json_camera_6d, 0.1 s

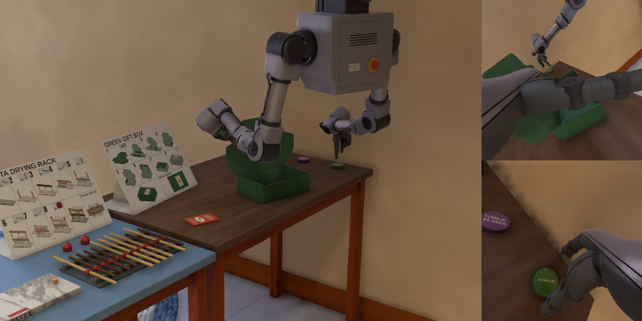R 449 -35 3069, -1 96 28, 28 -27 92, 92, tips 15 -8 124, 25 97 127, 5 101 126, -11 40 66, -27 37 60. L 5 -7 2592, 21 92 34, -77 37 -52, 93, tips 115 2 63, 26 -106 124, 5 -106 126, -16 -107 122, -39 -101 104. Base. Camera 1707, 0 -96 -28
{"right": {"position": [0.449, -0.035, 3.069], "rotation": [-0.961, -0.084, 0.262, 0.275, -0.270, 0.923], "gripper": 0.092, "thumb": [0.015, -0.008, 0.124], "index": [0.025, 0.097, 0.127], "middle": [0.005, 0.101, 0.126], "ring": [-0.011, 0.040, 0.066], "little": [-0.027, 0.037, 0.060]}, "left": {"position": [0.005, -0.007, 2.592], "rotation": [0.603, 0.155, -0.783, -0.770, 0.368, -0.520], "gripper": 0.093, "thumb": [0.115, 0.002, 0.063], "index": [0.026, -0.106, 0.124], "middle": [0.005, -0.106, 0.126], "ring": [-0.016, -0.107, 0.122], "little": [-0.039, -0.101, 0.104]}, "base": [0.000, 0.000, 0.000]}

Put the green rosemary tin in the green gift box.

{"right": {"position": [0.450, -0.035, 3.071], "rotation": [-0.956, -0.084, 0.280, 0.293, -0.266, 0.919], "gripper": 0.092, "thumb": [0.015, -0.008, 0.124], "index": [0.026, 0.101, 0.125], "middle": [0.005, 0.101, 0.126], "ring": [-0.011, 0.040, 0.066], "little": [-0.027, 0.038, 0.060]}, "left": {"position": [0.005, -0.007, 2.593], "rotation": [0.603, 0.154, -0.783, -0.770, 0.369, -0.520], "gripper": 0.092, "thumb": [0.115, 0.001, 0.064], "index": [0.026, -0.106, 0.124], "middle": [0.005, -0.106, 0.126], "ring": [-0.016, -0.106, 0.122], "little": [-0.040, -0.101, 0.103]}, "base": [0.000, 0.000, 0.000]}
